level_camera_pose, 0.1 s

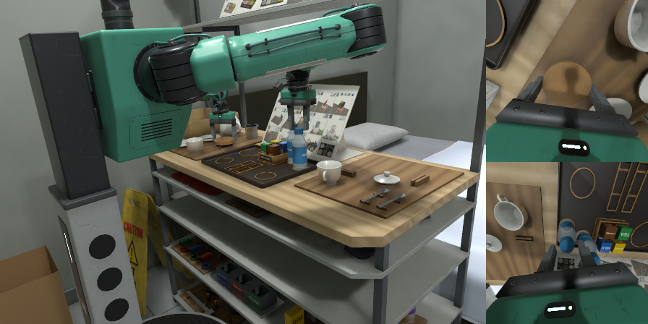R 169 264 1176, 0 100 0, -77 0 63, 44. L -117 384 1573, 0 100 0, -91 0 40, 93. Base. Camera 427, -3 30 95, 100 8 0
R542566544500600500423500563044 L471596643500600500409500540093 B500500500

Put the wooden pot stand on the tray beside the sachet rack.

R545561541500600500423500563044 L474593638500600500407500537083
